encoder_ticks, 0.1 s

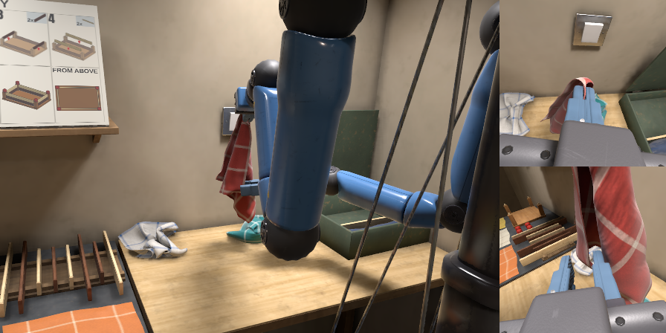R joints -20 -1 95 70 -41 -73, 524 88 200, 52 84 -17, 85 -53 1, 26. L joints -16 2 143 0 -84 0, 522 94 395, 85 -23 -47, -26 -97 0, 2. Torso joints 755. Base. Camera -424 577 549, 85 -45 -26, -45 -89 5
1824,2033,3129,2844,1585,1223,26,1871,2076,3678,2044,1095,2051,2,755,0,0,2048

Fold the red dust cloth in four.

1824,2032,3130,2844,1585,1223,26,1871,2076,3678,2043,1095,2052,0,755,0,0,2048
